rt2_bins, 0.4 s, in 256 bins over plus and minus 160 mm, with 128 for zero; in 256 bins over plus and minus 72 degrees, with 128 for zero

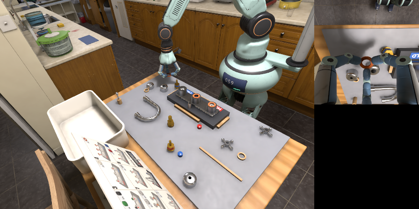R 355 -258 935, 0 0 -100, 50 86 0, 27, tips 0 -22 132, 19 10 132, -18 11 132. Base. Camera 896 406 1472, -41 -63 -66, -77 62 -12

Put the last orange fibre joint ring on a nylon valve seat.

0 147 193 141 128 127 129 234 128 128 128 128 128 128 128 128 128 128 128 128
